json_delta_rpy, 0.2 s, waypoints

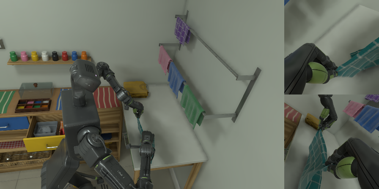R 390 -55 346, 21 42 -88, 37 80 47, 0, tips 12 43 124, 21 50 125, 3 49 127, -12 47 121, -27 49 110. L 422 162 344, 9 -2 -100, -98 18 -9, 0, tips 15 -41 125, 21 -51 126, 4 -46 125, -13 -47 122, -27 -49 109. Base. Camera -14 -852 1383, 32 73 -60, 94 -33 10

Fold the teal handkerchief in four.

{"right": {"position": {"x": -10.4, "y": 1.4, "z": -11.9}, "rotation": {"roll": 0.0, "pitch": 0.1, "yaw": 0.4}, "thumb": {"thumb_x": 5.2, "thumb_y": 21.5, "thumb_z": -9.4}, "index": {"index_x": -1.3, "index_y": -12.9, "index_z": -5.7}, "middle": {"middle_x": 1.6, "middle_y": -7.9, "middle_z": -4.0}, "ring": {"ring_x": 0.0, "ring_y": -0.1, "ring_z": 0.0}}, "left": {"position": {"x": -10.5, "y": 2.2, "z": -12.2}, "rotation": {"roll": 0.0, "pitch": 1.0, "yaw": 0.0}, "thumb": {"thumb_x": 3.3, "thumb_y": -24.3, "thumb_z": -10.3}, "index": {"index_x": -1.5, "index_y": 14.5, "index_z": -5.8}, "middle": {"middle_x": 0.8, "middle_y": 4.9, "middle_z": -2.6}, "ring": {"ring_x": 0.0, "ring_y": -0.7, "ring_z": 0.0}, "little": {"little_x": 0.0, "little_y": -0.8, "little_z": 0.0}}}
